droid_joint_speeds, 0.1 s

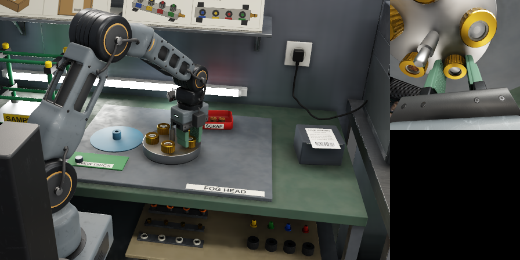R joints 31 29 97 0 54 99, 469 -244 64, 0 0 -100, 77 -64 0, 36. Torso joints 454. Base. Camera -670 -404 698, 88 11 -47, 14 -99 3

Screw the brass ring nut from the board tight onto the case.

[0.00, 0.00, 0.00, 0.00, 0.00, 0.00, 0.72, 0.000, 0.000, 0.000, 0.00]
